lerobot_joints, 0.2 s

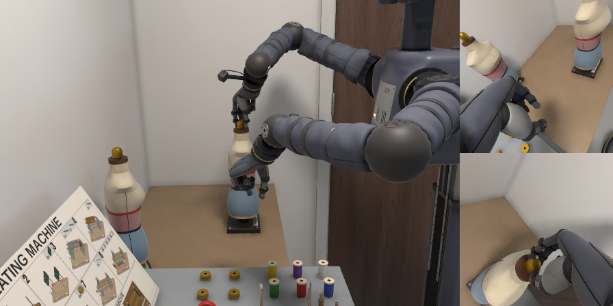R joints 118 39 -114 114 83 -105 138, 488 -239 353, 0 0 -100, 35 -94 0, 16, tips 8 29 123, 26 62 126, 6 59 124, -10 41 56, -22 42 51. L joints 84 60 -93 122 75 -46 36, 459 120 263, -15 -21 -97, -82 57 0, 10, tips 14 -29 124, 15 -65 126, 6 -44 74, -10 -40 66, -21 -39 60. Torso joints 716. Base. Camera 487 1152 680, 3 -96 -29, -100 -2 -3
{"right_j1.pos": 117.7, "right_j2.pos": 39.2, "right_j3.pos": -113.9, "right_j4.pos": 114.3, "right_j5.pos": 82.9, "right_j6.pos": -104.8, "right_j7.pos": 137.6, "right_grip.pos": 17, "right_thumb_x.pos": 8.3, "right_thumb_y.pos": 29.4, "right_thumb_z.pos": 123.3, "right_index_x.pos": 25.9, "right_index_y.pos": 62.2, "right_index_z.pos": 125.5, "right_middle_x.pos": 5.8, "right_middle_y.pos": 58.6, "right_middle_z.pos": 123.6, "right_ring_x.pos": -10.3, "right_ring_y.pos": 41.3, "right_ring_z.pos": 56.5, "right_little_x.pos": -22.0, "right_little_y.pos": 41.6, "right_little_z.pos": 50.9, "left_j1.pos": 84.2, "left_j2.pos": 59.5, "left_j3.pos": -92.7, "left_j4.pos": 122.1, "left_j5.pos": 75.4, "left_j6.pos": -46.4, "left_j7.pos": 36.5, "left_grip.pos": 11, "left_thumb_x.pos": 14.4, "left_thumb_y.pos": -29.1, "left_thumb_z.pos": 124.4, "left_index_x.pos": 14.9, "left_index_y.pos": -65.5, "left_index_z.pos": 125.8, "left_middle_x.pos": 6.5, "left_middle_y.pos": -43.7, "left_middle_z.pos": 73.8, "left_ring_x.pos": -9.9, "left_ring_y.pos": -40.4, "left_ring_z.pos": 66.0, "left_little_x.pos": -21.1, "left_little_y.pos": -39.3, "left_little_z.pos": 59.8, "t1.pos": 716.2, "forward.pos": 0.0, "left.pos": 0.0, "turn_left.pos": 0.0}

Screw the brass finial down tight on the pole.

{"right_j1.pos": 117.8, "right_j2.pos": 38.9, "right_j3.pos": -113.6, "right_j4.pos": 113.7, "right_j5.pos": 83.0, "right_j6.pos": -104.7, "right_j7.pos": 137.2, "right_grip.pos": 24, "right_thumb_x.pos": 6.3, "right_thumb_y.pos": 25.4, "right_thumb_z.pos": 122.2, "right_index_x.pos": 24.9, "right_index_y.pos": 64.2, "right_index_z.pos": 124.5, "right_middle_x.pos": 7.8, "right_middle_y.pos": 65.6, "right_middle_z.pos": 124.6, "right_ring_x.pos": -10.5, "right_ring_y.pos": 41.5, "right_ring_z.pos": 56.4, "right_little_x.pos": -21.3, "right_little_y.pos": 41.1, "right_little_z.pos": 51.2, "left_j1.pos": 84.1, "left_j2.pos": 59.7, "left_j3.pos": -92.7, "left_j4.pos": 122.2, "left_j5.pos": 75.4, "left_j6.pos": -46.3, "left_j7.pos": 36.4, "left_grip.pos": 11, "left_thumb_x.pos": 14.5, "left_thumb_y.pos": -29.4, "left_thumb_z.pos": 124.4, "left_index_x.pos": 14.7, "left_index_y.pos": -65.2, "left_index_z.pos": 125.7, "left_middle_x.pos": 6.3, "left_middle_y.pos": -44.0, "left_middle_z.pos": 73.7, "left_ring_x.pos": -9.9, "left_ring_y.pos": -40.5, "left_ring_z.pos": 65.8, "left_little_x.pos": -21.7, "left_little_y.pos": -39.1, "left_little_z.pos": 59.1, "t1.pos": 716.3, "forward.pos": 0.2, "left.pos": 0.0, "turn_left.pos": 0.0}
